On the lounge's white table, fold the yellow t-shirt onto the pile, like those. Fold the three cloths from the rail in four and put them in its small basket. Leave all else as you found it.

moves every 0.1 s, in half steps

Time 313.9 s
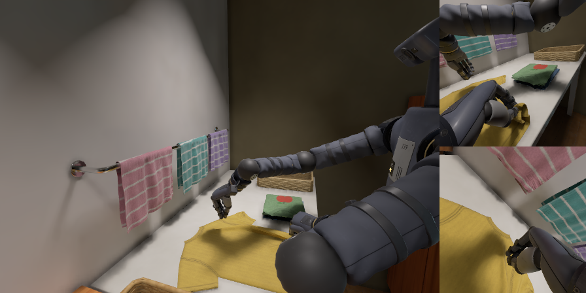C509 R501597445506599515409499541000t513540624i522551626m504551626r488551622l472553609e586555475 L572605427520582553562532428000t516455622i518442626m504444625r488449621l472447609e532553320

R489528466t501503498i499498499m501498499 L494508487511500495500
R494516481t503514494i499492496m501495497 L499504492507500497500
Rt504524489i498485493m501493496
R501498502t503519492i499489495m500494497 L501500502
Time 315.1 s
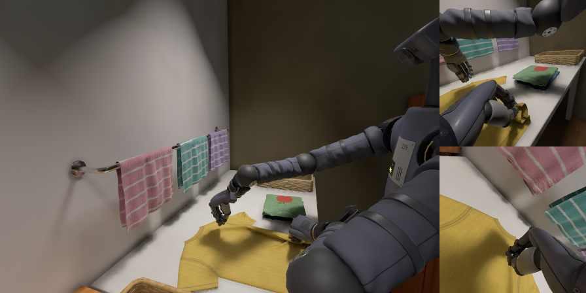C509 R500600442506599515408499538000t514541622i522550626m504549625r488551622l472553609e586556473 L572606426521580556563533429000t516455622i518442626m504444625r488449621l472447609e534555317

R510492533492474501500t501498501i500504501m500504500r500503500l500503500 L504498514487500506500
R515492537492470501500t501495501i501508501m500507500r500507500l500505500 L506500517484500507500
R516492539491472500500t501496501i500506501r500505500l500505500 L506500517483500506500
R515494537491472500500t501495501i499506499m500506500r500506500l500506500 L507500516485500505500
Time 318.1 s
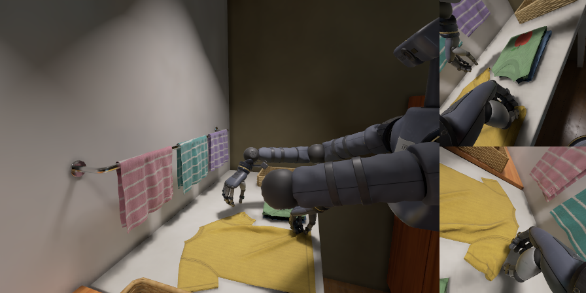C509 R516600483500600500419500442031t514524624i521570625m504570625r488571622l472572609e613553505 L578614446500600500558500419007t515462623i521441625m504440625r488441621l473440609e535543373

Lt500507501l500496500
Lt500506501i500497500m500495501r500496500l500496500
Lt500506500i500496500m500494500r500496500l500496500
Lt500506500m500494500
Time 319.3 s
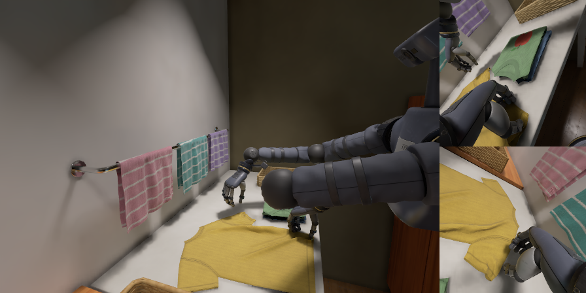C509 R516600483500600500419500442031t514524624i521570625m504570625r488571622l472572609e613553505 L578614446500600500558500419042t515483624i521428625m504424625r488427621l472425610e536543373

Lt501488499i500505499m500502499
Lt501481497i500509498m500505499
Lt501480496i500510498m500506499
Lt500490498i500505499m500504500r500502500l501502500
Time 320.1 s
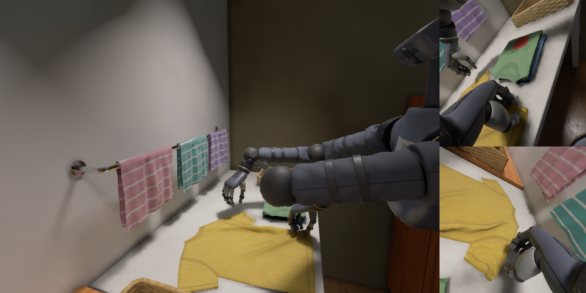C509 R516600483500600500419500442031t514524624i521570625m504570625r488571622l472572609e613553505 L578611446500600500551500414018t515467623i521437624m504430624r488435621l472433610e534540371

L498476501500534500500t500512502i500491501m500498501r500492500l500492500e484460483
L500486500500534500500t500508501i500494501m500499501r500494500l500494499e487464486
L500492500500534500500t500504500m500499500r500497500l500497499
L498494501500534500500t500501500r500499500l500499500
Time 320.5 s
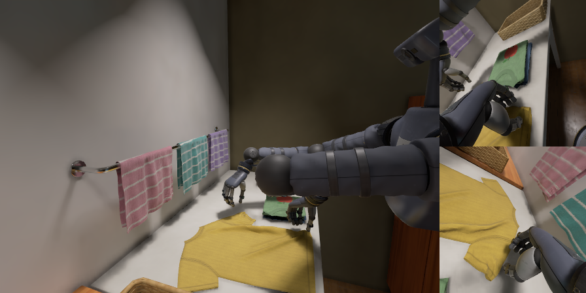C509 R516600483500600500419500442031t514524624i521570625m504570625r488571622l472572609e613552505 L578607446500600500528500404034t515477624i521429625m504429625r488428621l472427609e531532368

L498494501500534500500
L499494503500534500500r500501500l500501500
L499494503500534500500t500499500m500501500e497466497
L501494502500534500500i500501500
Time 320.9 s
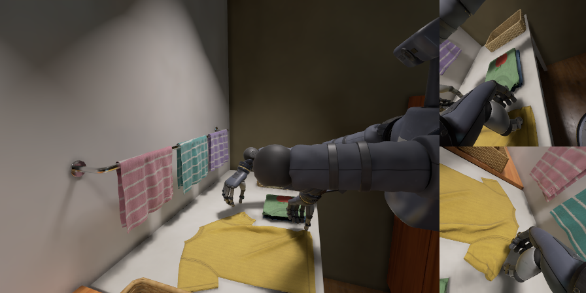C509 R516600483500600500419500442031t514524624i521570625m504570625r488571622l472572609e613552505 L578606447499600500502500400034t515478624i521429625m504428625r488428621l472427609e530526366

L500494500500534500500t500496500i500503500
L500496500499534498500t500499500i500501500m500501500r500501500e497476497
Re500500500 L499496503499532498500e498488495
Re500500500 L499494503500528500500e498492496
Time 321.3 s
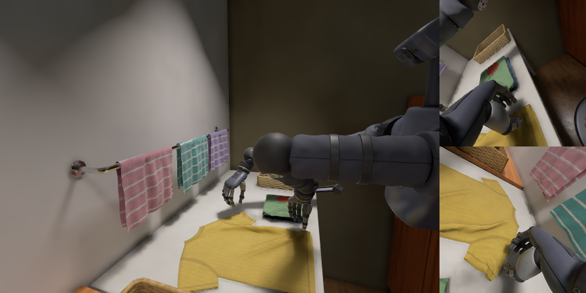C509 R516600483500600500419500442031t514524624i521570625m504570625r488571622l472572609e613552505 L578605447500600499478499403031t515476624i521431625m504430625r488429621l472427609e529521366

L501496502500522500500e499492498
L500498500500516500500
L500500500500510500500e500496500
L500500500
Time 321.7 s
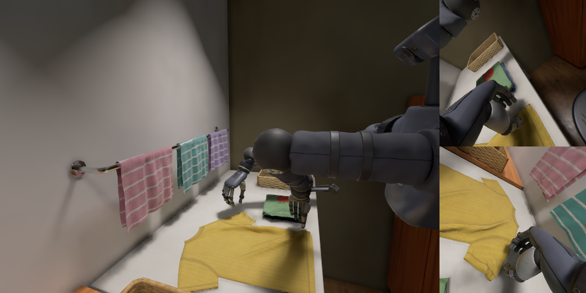C509 R516600483500600500419500442031t514524624i521570625m504570625r488571622l472572609e613552504 L578605447500600500465500406031t515476624i521430625m504430625r488430621l472427609e530519366

hold
hold
R504504500 L499502498
R510512502t501499500i500501500m500501500r500501500l500501500 L499506494500498500500t500501500i500499500m500499500r500499500
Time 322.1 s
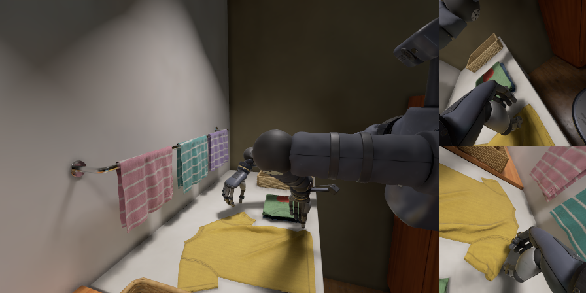C509 R517600483500600500419500442031t514524624i521570625m504570625r488571622l472572609e614553505 L577605447500600500465500406031t515476624i521430625m504430625r488430621l472427609e529520365

R514520502 L499512492
R519526502t500498500i500502500m500502500r500502500l500502500 L498516490500498500500i500499500r500498500l500499500
R519526502 L498518490500498500500t500501500i500499500r500499500
R516528502t500498500i500502500m500502500r500502500l500502500 L498518490500496500500t500501500i500499500m500499500r500499500
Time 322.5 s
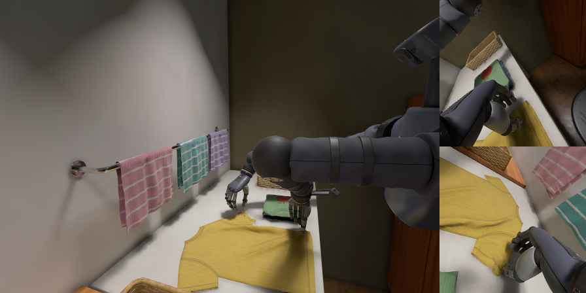C509 R520605483500600500419500442034t515522624i521572625m504572625r488572622l472574609e617555505 L577608445500600500467500406033t515477624i521429626m504429625r488428621l472426609e529523364

R512530501 L499520492l500499500
R507532501 L499520494500498500500
R504530500 L499520498500498500500
R502526499 L500518500
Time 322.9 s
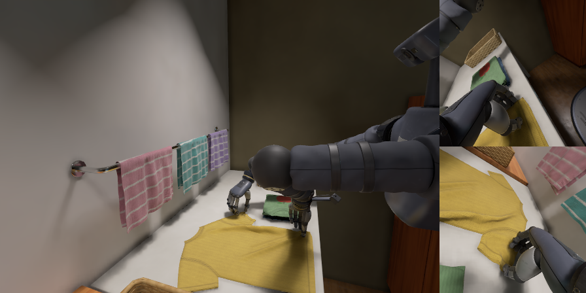C509 R522611484500600500419500442037t515521624i521573625m504573625r488574622l472575609e618558505 L577612444500600500469500405035t515478624i521428626m504428625r488428621l472426609e528528362

R500520500 L500514500
R499512498 L500510500
R499506498 L500506500
hold
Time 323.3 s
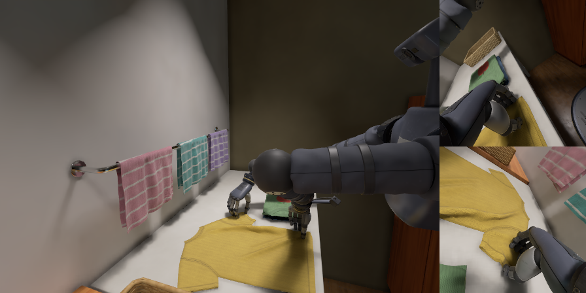C509 R522614483500600500419500442036t515521624i521572625m504572625r488574622l472575609e618559504 L577614444500600500469500405035t515478624i521428626m504428625r488428621l472426609e529529362

Rm501501501
Rt500499501
Rt500502501i500499501m500499501r500498500l500498500 L499504498i500501500r500503500l500503500
Rt501508499i500497500m500499500r500494500l500495500 L498504496t501493499i500504499m500501500r500506500l500506500
Rt501518496i500492499m500496499r500493500l500494500 Lt502485497i500508498m500504499
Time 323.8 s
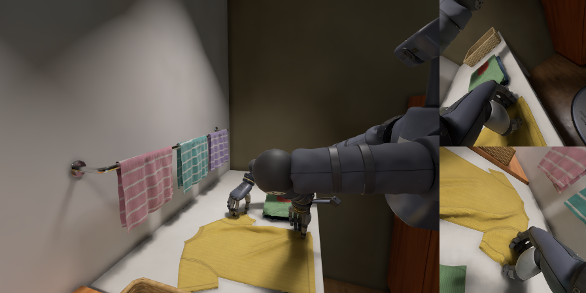C509 R522614483500600500419500442031t515525624i521571625m504572625r488570622l472572609e618559504 L577614444500600500469499405031t515476624i521431625m504428625r488432621l472429609e529529362

R500506500t502527492i499486497m500492498r500494500l500494500 L498504495t503476493i500513497m500507498
R498504501t502524491i499486496m500492498r500496500 Lt503473491i500514496m500508498r500502500l500502500
Rt502517494i500488497m500492499r500496500l500496500 L498502496t502480492i500512497m500507498r500503500l500503500
R499502498i500492498m500494499r500496500l500496500 L498500496t501488496i499509498m500506499r500505500l500505500e498508490
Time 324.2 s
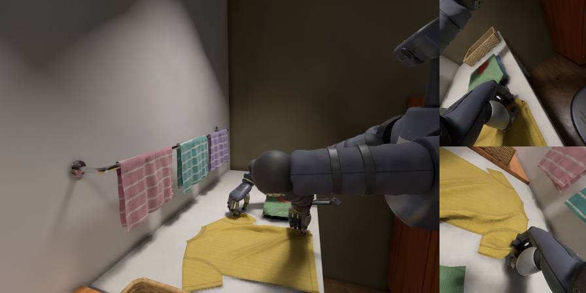C509 R521614483500600500419500442001t517546618i520561623m504563623r488565622l472567609e618559504 L576615443500600500469500405002t517455618i521440623m504436623r488435621l472432609e528530361

Rr500496500l500496500 L498500495t501489496i499510497m500505499l501505500
R499502498t501510496i499489497m500495499r500496500l501496500 L498500495i499511497m500505500r500504500l501504500
Rt501510496r500496500l501496500 L498500496t502489495i500513496m500505499r500504500l500504500
R497502499t501511495i500488496m500495499 L498500496t502488495m500505499
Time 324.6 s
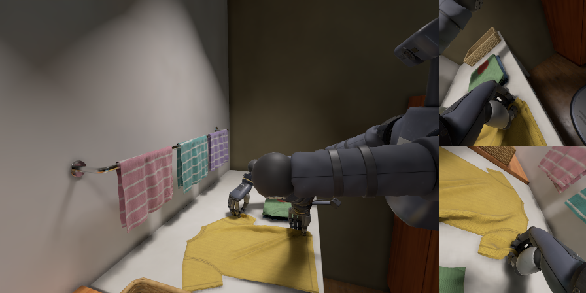C509 R521614483500600500419500442000t517546619i520560624m504560623r488560622l473562609e618559504 L576614442500600500469500405000t516454619i521440624m504440623r488440621l473438609e528531360

Rt502513494i500487495m500495498r500498500l500497500 L498502496t502486494i499514495m500505499r500503500l500503500
Rt502514494i500486495m500494498r500498500 L498502495i499515495m500505499r500503500l500503500
R499502498 L498502495t501485493m500506498
R498502496t501515493l500499500 L498502495i499516494r500502500l500502500
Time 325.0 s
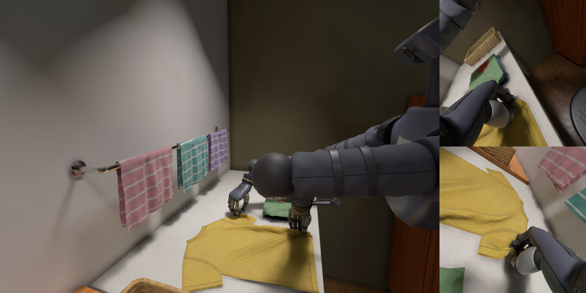C509 R521614483500600500419500442000t517546619i521561625m503559623r488557622l473559609e617559504 L576614441500600500469500405000t517454620i521441625m504442624r488444621l472442609e528530359

R497504497i499485495r500499500l500499500 L498502495t502484492i499516494m501506498r500502500l500502500
Rt501515493m501494498r500499500 L498502495i499517494
Rl500499500
Rt501516492i499484494r500499500l500499500 Lt502483492m500506498r500501500l500501500
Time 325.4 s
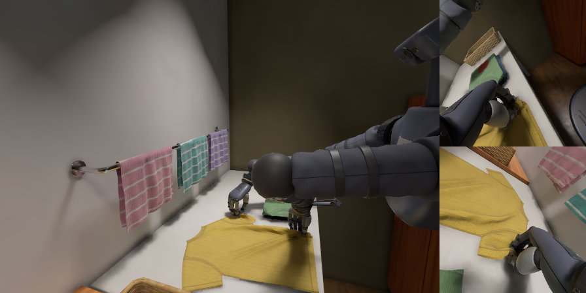C509 R521614483500600500419500442000t517546620i521560625m504558624r488556622l472558609e617559503 L576614441500600500469500405000t517454620i521441625m504443624r488446621l472444609e528530358

R500504500m500494498r500499500 Lt502482492i499517493r500501500
Rt501517492l500499500
Rr500499500 Li499518493m501507497r500501500l500501500
Rm501494497l500499500 Lt501482491r500501500
Ri499483494m501493497r500499500 Li498519493r500502500l500502500
Lt501481491
R500502500
R497496497t501518491r500499500l500499500 L497502499502500499500i499519492
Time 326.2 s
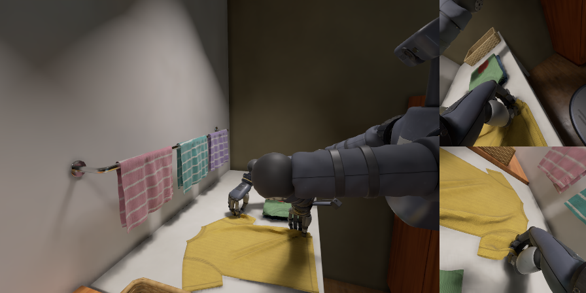C509 R521614483500600500419500442000t517546620i521560625m504558624r488554622l472556609e617559503 L576614440500600500469500405000t517453621i520441626m504444624r488448621l472446609e528530358

R493484494i499483493 L497500499m500507497
R486468489 L498494501504500498500t502481490i500520492
R484458483 L498490501506500499500
R482454480 L499488498506500499500i499520492
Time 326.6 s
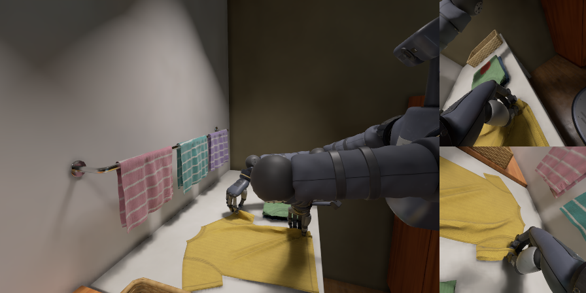C509 R518607480500600500419500442000t517546620i522560625m504558624r488554622l472555609e615557503 L575613441501600503469503405000t518453621i524442626m504446624r488448621l472446609e527531356

R481456478 L499488498505500498500t501480490r500501500l501501500
R481458478 L500488500507500497500
R481460478 L500490500507500497500m500506498
R481460473501500502500e481480498 L498490496509500496500
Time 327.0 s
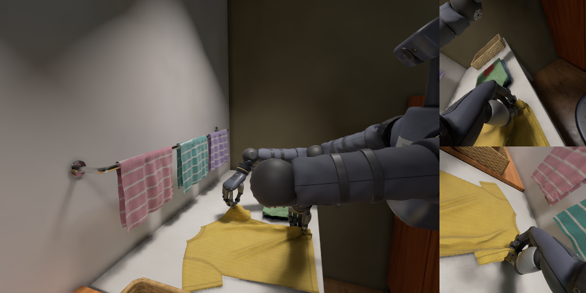C509 R514598475500600500419500442000t517546620i522560625m504558624r488554622l472555609e611554502 L575610441503600508469509405000t518453621i523441626m504446624r488449621l473447609e526532353

R480460472502500504500e484480498 L496488495512500497500i497520492m501506498
R480462472502500505500 L497488493512500497500r500501500l500501500
R481464469502500505500 L497490493512500497500t501480489
R481466467501500506500 L496492491511500495500i495520492m500506497
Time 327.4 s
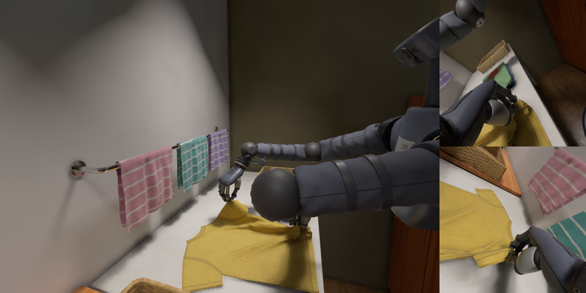C509 R509589468495600502419497442000t517546620i522560625m504558624r488554622l472555609e606550501 L574608439506598518469519407000t518453621i524442626m504447624r488450621l473448609e526536344

R480472465501500506500 L497492488511500495500t500479489
R480480461503500507500 L495494489514500496500
R480492456504500509500 L494498487515500495500i499521491
R479506454504500509500 L494500487515500493500
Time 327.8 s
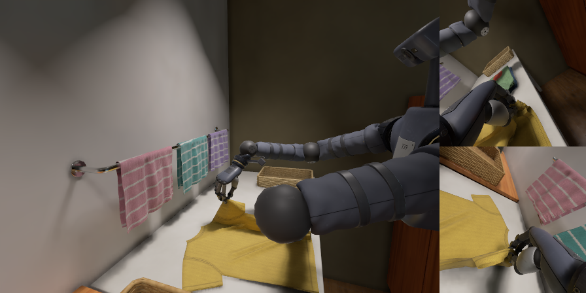C509 R505587460490599504419494442000t517547620i522560625m504558624r488554622l472555609e603549499 L574607437509596527470528409000t515453621i519441626m503447624r488450621l473448609e526539337

R481518458504500509500 L495500489515500493500
R484526459501500508500 L495502489514500496500
R485530463501500508500 L497504488512500497500
R485532463503500507500 L497502488511500495500
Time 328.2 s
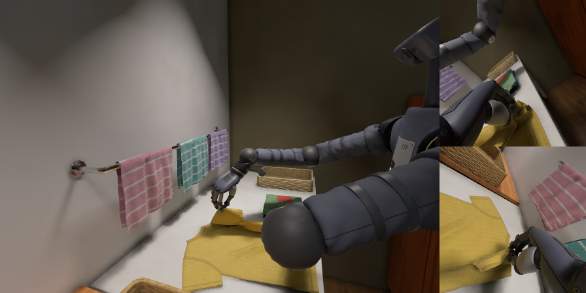C509 R501593452485599506419491441000t517547620i522560625m504558624r488554622l472555609e601553495 L573607435512593536471538412000t515453621i519441626m503447624r488450621l473448609e528545329

R485532463504500509500 L497502488513500494500
R485530463503500507500 L497504488514500496500
R485532463502500505500 L495504489512500497500
R484530461501500506500e483510477 L496504491512500497500
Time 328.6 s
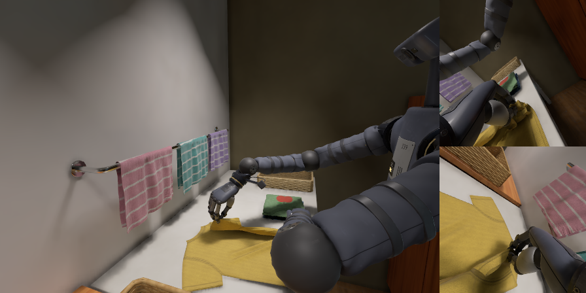C509 R498599444480598508420488441000t517547620i522560625m504558624r488554622l472555609e598557490 L572607433514589544472546416000t515453621i519441626m503447624r488450621l473448609e530549323

R485532463e485510476 L496506491511500495500
R486532465502500504500 L497506488511500495500
R488532464502500504500 L497506488510500498500
R490530467502500504500 L498508490510500498500
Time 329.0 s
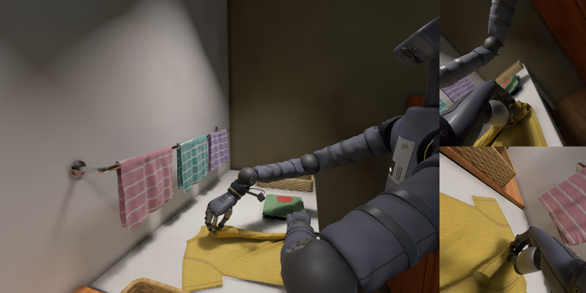C509 R495606436477597508420486441000t517547620i522560625m504558624r488554622l472555609e595560484 L571609431516584551473553420000t515453621i519441626m503447624r488450621l473448609e533553318

R489526472502500504500 L496508491507500497500
R493522479 L497506493505500498500
R495514485501500502500 L500502496504500498500
R497506493
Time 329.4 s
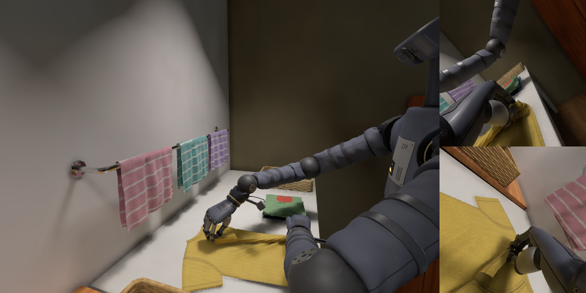C509 R494610431476597509421486441000t517547620i522560625m504558624r488554622l472555609e594562480 L571609430518582554474557422000t515453621i519441626m503447624r488450621l473448609e535555315

hold
hold
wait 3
R502500504 L501502502
R503502507 L502502504
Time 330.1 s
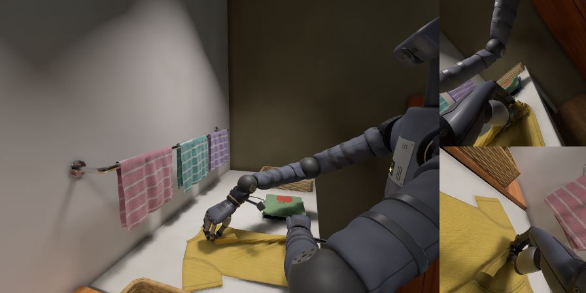C509 R494610432476597509421486441000t517547620i522560625m504558624r488554622l472555609e594562480 L571610430518582554474557422000t515453621i519441626m503447624r488450621l473448609e535555315

R505504511 L504502505
R506504513 L504502505
R506504513 L504502505
R505504511 L504502505
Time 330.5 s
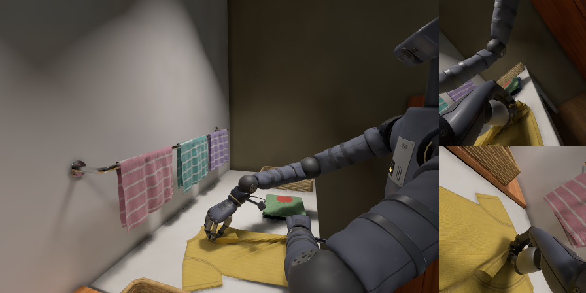C509 R495611435476597509421486441000t517547620i522560625m504558624r488554622l472555609e595563481 L572610431518582554474557422000t515453621i519441626m503447624r488450621l473448609e535556316

R502504510 L504502505
R501504506t501515493i498484494
R501502502t501512495i498486495m500494498 L500500500t503486494i501517494m501503499r500499500l500498500
Rt500510496i498487495m500495498 L498498496498500501500t501501500i502507497m501498500r500493500l499494500
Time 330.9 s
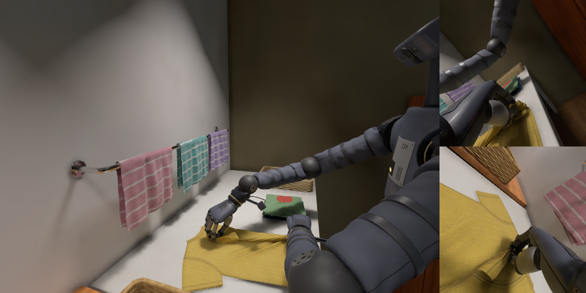C509 R495612436476597509421486441000t517546620i521560626m504558625r488554622l472555609e596563482 L572610432518582554474557422000t516453621i520441627m503447624r488450621l473447609e535556316

Rt500505499i499490497m500496499r500501500l500501500 L498498495496500502500t500511503i502500499m501494501l500493500
R499500498t499494502i500497499m501501500r500506500l500506500 L500498496495500502500t499513503i500500499r500492500l499492500
Rt499486504i500501500m501504501r500508500 L500498496494500501500t499516503i500495499m500492501r500492500l501493500
R499498498t499485503i500502499r500508500l500506500 L498496496496500500500t499509501i500496500m500495501l500494500
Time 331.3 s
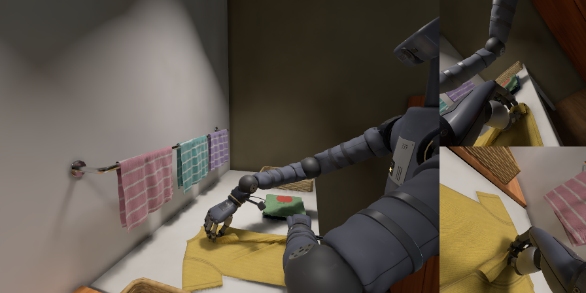C509 R495612435476597509421486441006t515538623i521559625m504560625r488560622l472561609e596563482 L572610430517584551474554420014t515468625i521440625m504439625r488440621l472438609e534554316

R499498498t499484502i500507500m500507500r500507500l500507500 L498498496496500502500t500506500i500494500m500494500r500494500l500494500
Rt500493501i500504500m500503500r500503500l500505500 L498498496495500502500m500497500
R499500498t500495500i500505500m500505499r500505500l500507500 L498496496495500502500t500503500i500495500m500496500r500495500l500495500
R499500498i500503500m500503500 L499496498496500502500t500503500
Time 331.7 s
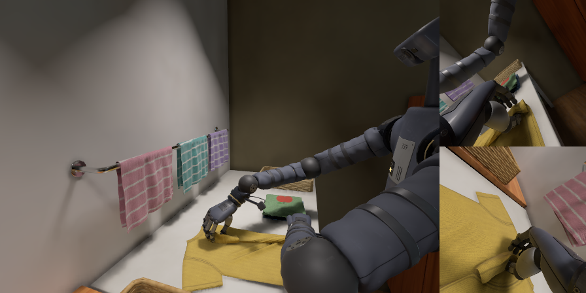C509 R495611435476597509421486441023t515527624i521565625m504565625r488566622l472568609e596563482 L571609430516586548473550418023t515472624i521434625m504434625r488434621l472432609e533552317

hold
hold
hold
hold
R503500501t500499500m500501500r500501500 L501496502495500502500t500501500i500499500m500498500r500498500l500498500
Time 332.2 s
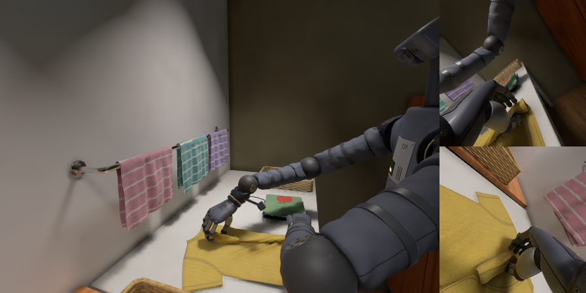C509 R495611435476597509421486441025t515527624i521567625m504567625r488568622l472570609e595563482 L571609429515587547473550418026t515474624i521433625m504433625r488432621l472431609e532551317

R504500505t500498500i500501500m500502500r500502500l500501500 L501492502486500504500t500504500i500496500m500496500r500496500l500496500
R506498508 L503488503477500508500m500495500r500496500l500495500
R506496508t500498500i500502500m500502500r500502500l500502500 L504486505472500511500t500504500i500497500r500497500
R506496508 L504486505470500511500t500505500i500496500m500496500r500496500l500495500
